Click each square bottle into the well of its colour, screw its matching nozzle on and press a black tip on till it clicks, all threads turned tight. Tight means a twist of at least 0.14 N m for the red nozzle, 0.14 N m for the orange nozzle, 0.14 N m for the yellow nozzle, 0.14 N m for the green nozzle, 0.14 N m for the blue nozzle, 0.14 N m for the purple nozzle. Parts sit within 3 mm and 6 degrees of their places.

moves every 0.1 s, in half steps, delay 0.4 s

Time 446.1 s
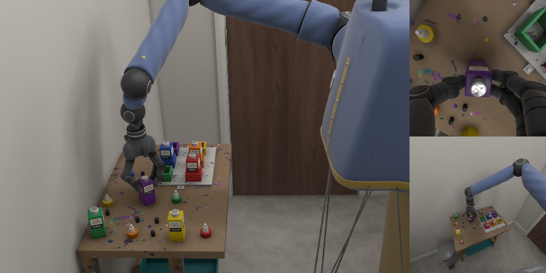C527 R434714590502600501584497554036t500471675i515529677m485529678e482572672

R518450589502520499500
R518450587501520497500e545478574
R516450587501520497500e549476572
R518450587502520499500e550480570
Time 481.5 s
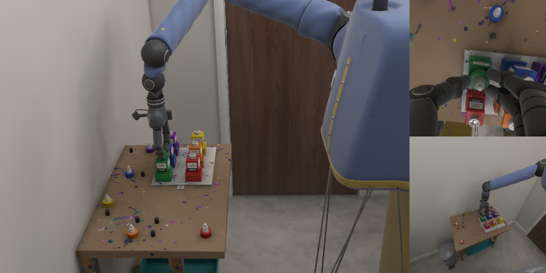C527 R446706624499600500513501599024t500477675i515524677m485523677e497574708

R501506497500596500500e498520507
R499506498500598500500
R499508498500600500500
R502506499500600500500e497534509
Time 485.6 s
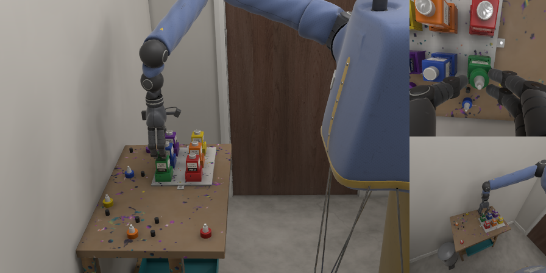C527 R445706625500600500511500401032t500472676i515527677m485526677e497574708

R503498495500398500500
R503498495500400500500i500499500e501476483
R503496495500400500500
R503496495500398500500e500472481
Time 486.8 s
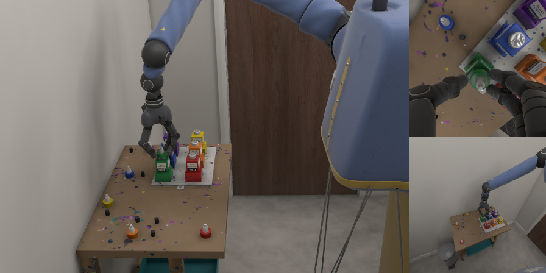C527 R445706624500600500571500570033t500472676i515528678m485526677e498556696

R504496499498418501500e496554547
R503500501498452501500i500500499e497550543
R502498499500482500500
Ri500501500m500501500
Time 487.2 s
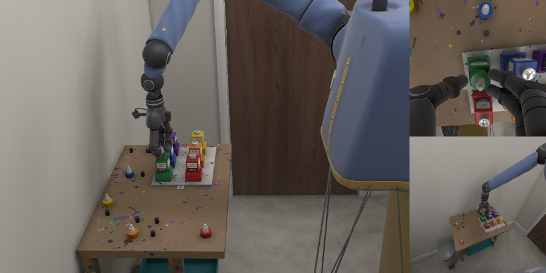C527 R445705624500600500506500600032t500472676i515527678m485526677e499553693

R503496495t500499500m500501501
Rt500503500i500498501m500498501
Rt500504501i500496501m500497501
Rt500504500m500495500
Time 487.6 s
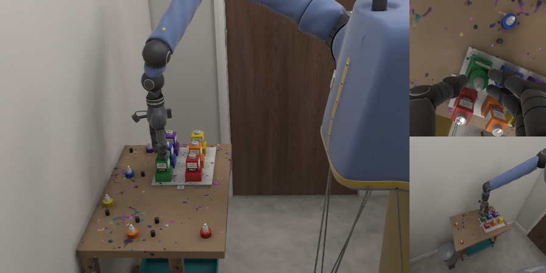C527 R445705624500600499476501597032t500472676i515527677m485526677e498558698

Rt500505500i500495500m500495500
Rt500503499i500498499m500498499
Rt500508497i500494498m500495498
Rt500513496i500491497m500491497
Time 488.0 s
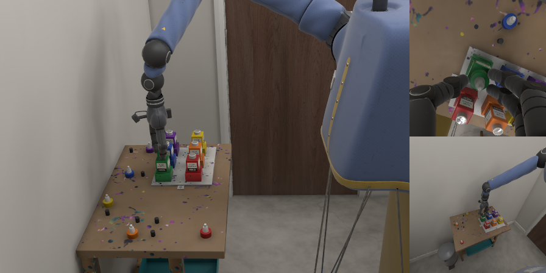C527 R445705624500600500476500597029t500474677i515525678m485526678e499558698

Rt500514495i500489497m500489497
R501498497501504502500e497516509
R501502497501526502500e495536523
R502504499500554500500
R502506499500580500500
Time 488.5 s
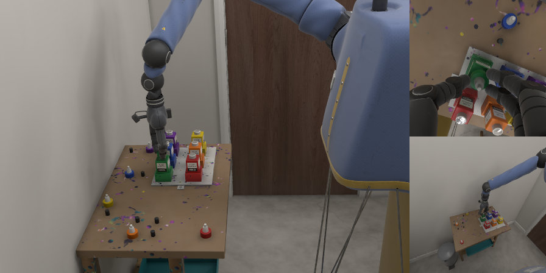C527 R445705624500600500476500597025t500476676i515524678m485524678e498558698

R502508499500596500500e495536516
R502508499500602500500e494534515
R502508499500604500500e494536515
R502506499500604500500e495538516
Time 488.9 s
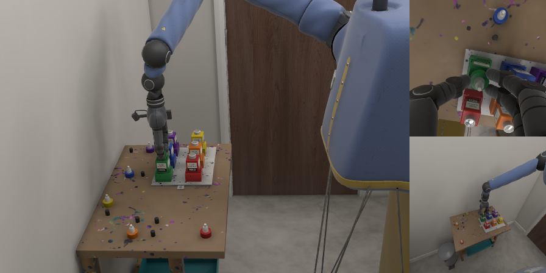C527 R445706624500600500502500600024t500476676i515523678m485524678e498562701

R502506499500604500500
R502508499500604500500
R502506499500604500500e496536514
R504506499500604500500
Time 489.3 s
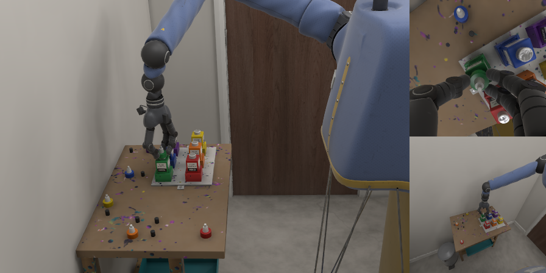C527 R445706624499600500569501573024t500476676i515523678m485523678e498568704

R504506499500604500500e497532511
R504506499500602500500
R504506499500600500500e497532511
R504506499500600500500
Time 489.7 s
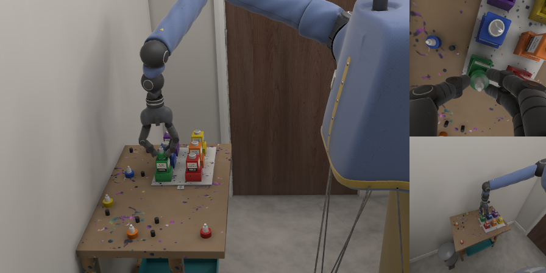C527 R445706625499600500600501497024t500476676i515523678m485523678e497576708

R504506499500600500500e496532508
R504506499500600500500
R503506497500598500500e499526509
R505506496500598500500
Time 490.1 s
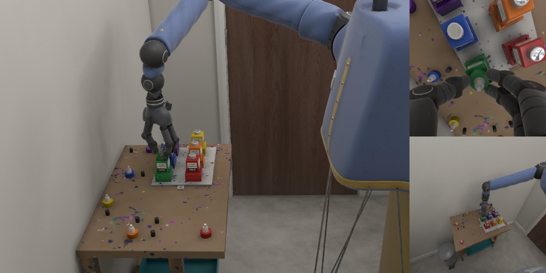C527 R445706625500600500573500431024t500476676i515523678m485523678e497581711

R505506496500600500500
R503506497499600498500e498528507
R503506497499600498500
R504506494500600500500
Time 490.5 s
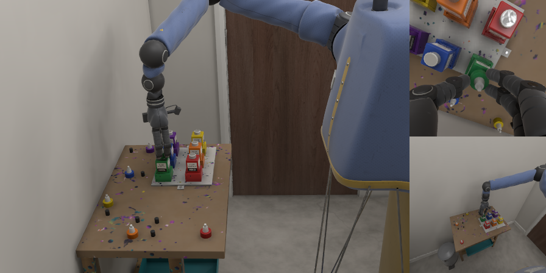C527 R445706625500600500510500400024t500476676i515523678m485523678e497585713

R503506495500598500500e497528503
R503506495502596499500e497500497
R503506495500590500500e498472486
R503506495500570500500e499478490
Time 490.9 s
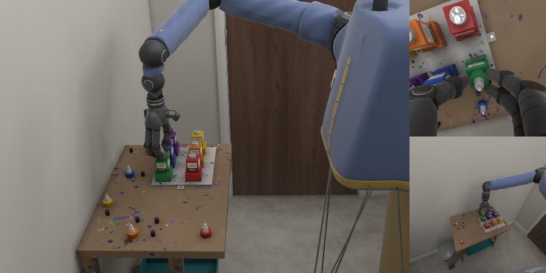C527 R446706625500600500449500414024t500476676i515523678m485523678e497589714

R503504495500538500500
R501506497
hold
hold
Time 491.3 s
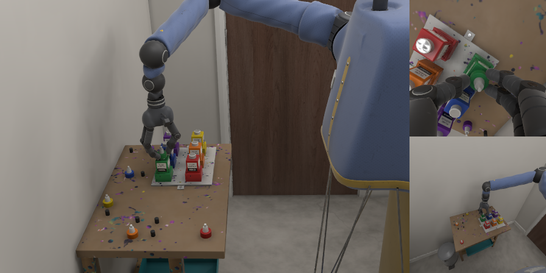C527 R446707625500600500405500468024t500476676i515522678m485523678e497586713

R501502497t500508498i500495499m500495499
R501500497500498500500t500501500i500499500m500499500
R501498497500488500500t500499500i500501500m500501500e499484492
R501494497500476500500t500498500i500503500m500503500
R501494497500462500500t500497500i500504500m500504500e502478493
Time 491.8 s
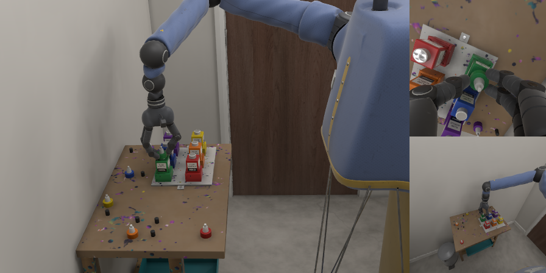C527 R446707625500600500404500473025t500476676i515523678m485523678e497586713

R502496499500450500500
R501496497500428500500
R501496497500408500500e500482494
R502498499500400500500t500499500i500501500
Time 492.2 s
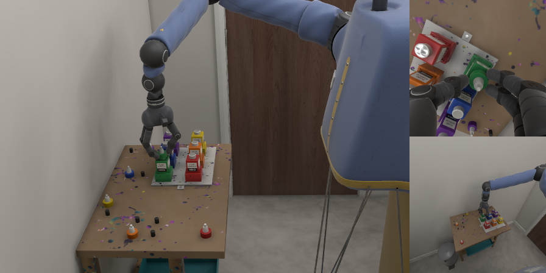C527 R446706625500600500408500461029t500473677i515525678m485525678e497583712

R500498500500398500500e498480488
R499498498500398500500
R499496498501398502500e500476487
R501496497501398502500
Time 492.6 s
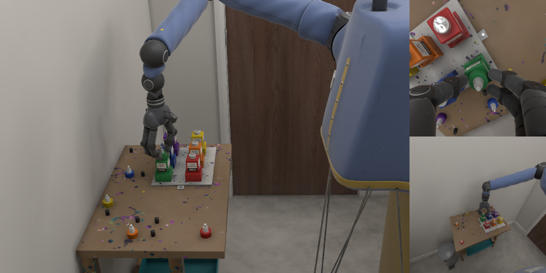C527 R446706625501600500450500413034t500471677i515527678m485528678e498578710

R501496497500400500500e500478487
R501498496500400500500
R499498498500398500500e499476484
R499496498500398500500
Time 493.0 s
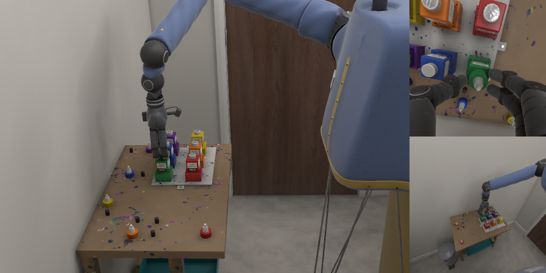C527 R445706625500600500523500403035t500471677i515528678m485528678e498573707

R501496497500398500500
R503498495500398500500e501476483
R503498495501398502500
R503498495501398502500e500474481
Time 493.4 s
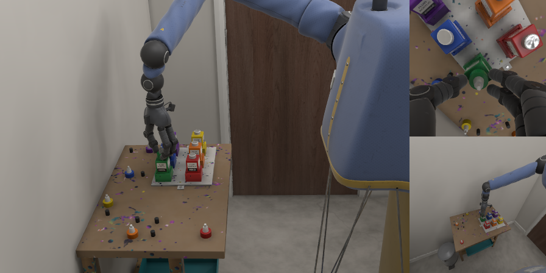C527 R445706625500600500582500443035t500471677i515528678m485528678e498567704

R501496497500398500500
R503496497500398500500e500476479
R503498497500400500500
R503496497500400500500e501474479
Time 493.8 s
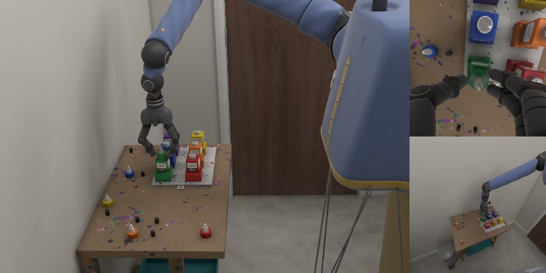C527 R445706624500600500599500514035t500471677i515528678m485528678e498561700

R505498496500398500500
R503496497500398500500e503474476
R503498497500400500500
R503496497500406500500e498518513
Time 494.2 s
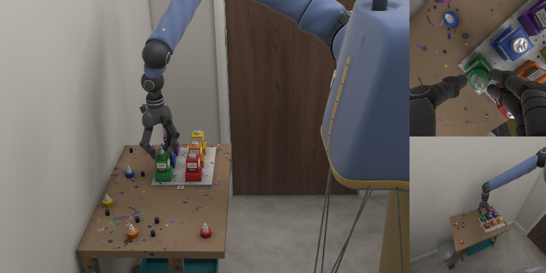C527 R445706624500600500570500571035t500471677i515528678m485528678e498557696

R504496499500420500500e495554548
R503500501500452500500e495552544
R502500499500482500500
hold
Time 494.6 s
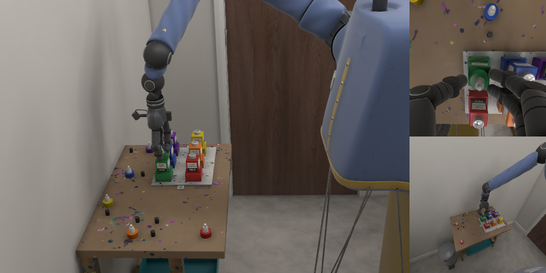C527 R445706624500600500496500600035t500471677i515528678m485528678e499552692

R503496495500500500500
hold
Rt500505500i500495500m500496500
Rm500495500
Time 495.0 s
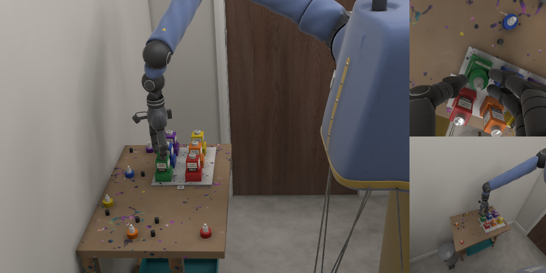C527 R445706624500600500474500597035t500471677i515528678m485528678e498558698

Rt500505500i500495500
Ri500499500m500499500
Rt500505498i500496499m500497499
Rt500510496i500492497m500493497
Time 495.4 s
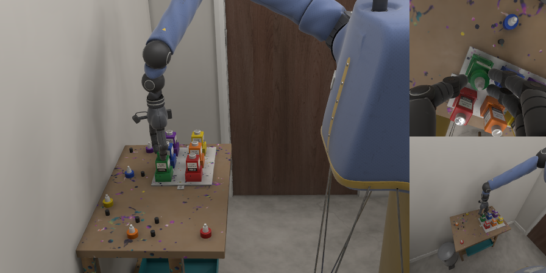C527 R445706624500600500474500597031t500473677i515526678m485526678e498558698

R501498497500504500500t500514495i500489496m500489496
R501500497500526500500i500489496e495530518
R501502497500554500500i500489497
R500504500500578500500
R499506498500594500500
R501506497500602500500e495534516
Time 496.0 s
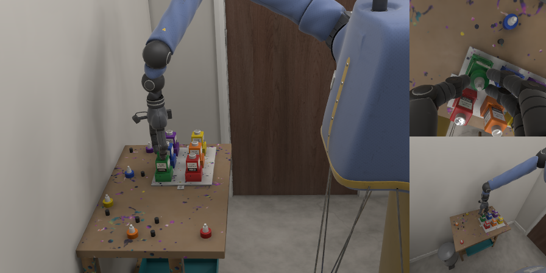C527 R445706624500600500477500597025t500476676i515524678m485524678e498560699

R502506499502604499500
R500506500502604499500
R500504500500606500500
R502504499500606500500e497536518
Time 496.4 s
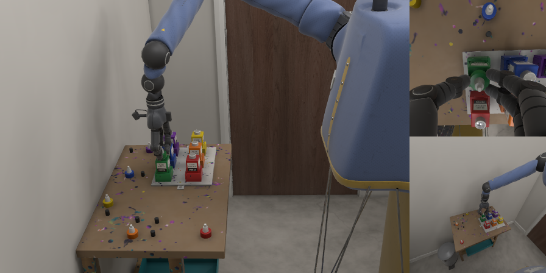C527 R445707624500600499535501594024t500477676i515523678m485524677e498567703

R502506499500604500500
R502506499502602499500e495532512
R502504499500600500500
R504504499500598500500e497530509
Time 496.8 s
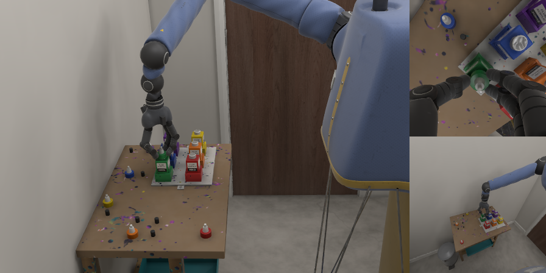C527 R445707625500600500590500544024t500477676i515523678m485524677e497573707

R504504501500598500500
R504504499502600499500
R504504499502600499500e499526511
R504504499500598500500
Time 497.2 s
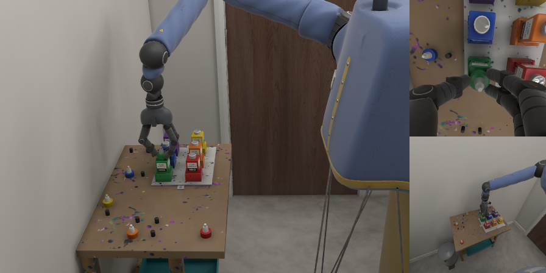C527 R445707625500600500596500472024t500477676i515523678m485524677e497578710

R504504499500598500500
R504504499500600500500e499528509
R505504496500600500500
R505504496500600500500
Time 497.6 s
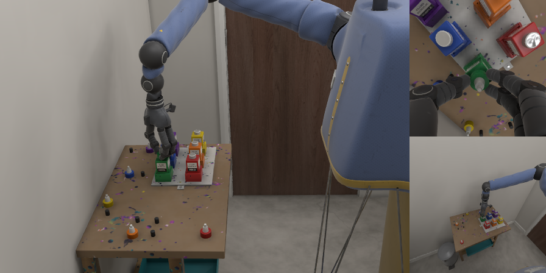C527 R445707625500600500561500421024t500477676i515523678m485524677e497582711

R503504497500598500500e497528505
R503504497502598499500
R504504494502600499500e497524503
R503504495500598500500e501504502
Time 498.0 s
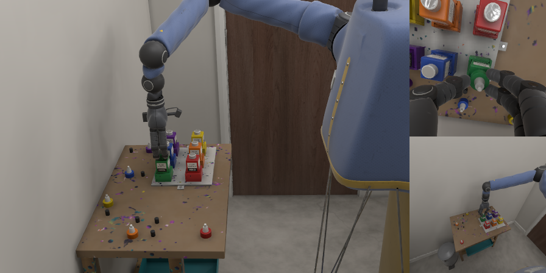C527 R446707626500600500485500401024t500476676i515523678m485523677e497588714

R503504495500590500500e499474490
R503504497500572500500e499476492
R503504497500540500500
hold
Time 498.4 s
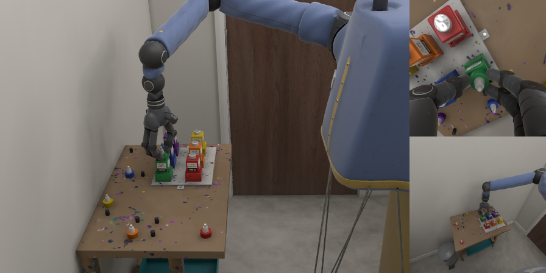C527 R446707625501600500424500435024t500476676i515523678m485524677e497590714

hold
R501500497t500511496i500491497m500492498
R501498497500498500500t500505498i500496499m500497499
R501496497500488500500t500499500i500501500m500501500
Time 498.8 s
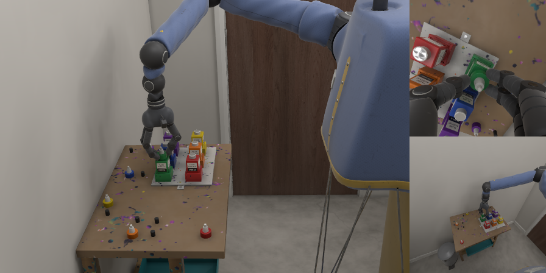C527 R446707625500600500404500472024t500476676i515523678m485523677e497587713

R501494497500476500500t500498500i500502500m500502500
R501494497501462502500t500497500i500503500m500503500
R501494497501450502500e500486494
R501496497500430500500
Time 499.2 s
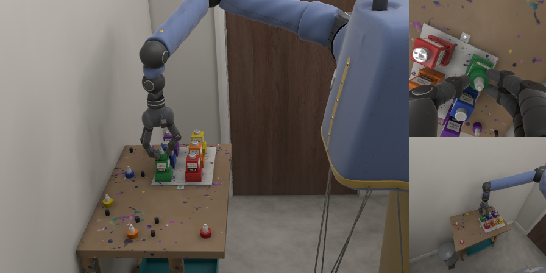C527 R446707625501600499404500471025t500476676i515523678m485524677e497586713

R500496500502412499500t500498500i500502500e499480490
R500498500500404500500
R499496498500402500500e499480492
R499498498500402500500m500501501
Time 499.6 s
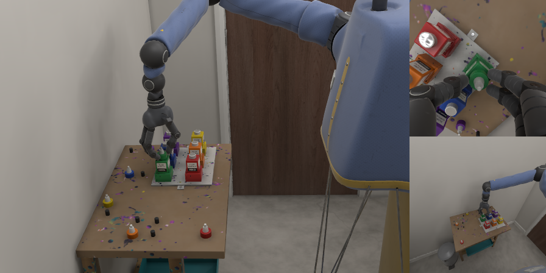C527 R446707625500600500423500437032t500472676i515527678m485527677e497583712

R499498498501402502500t500499500e501476491
R501498497500402500500
R501494497500402500500
R499496498500402500500e501478489
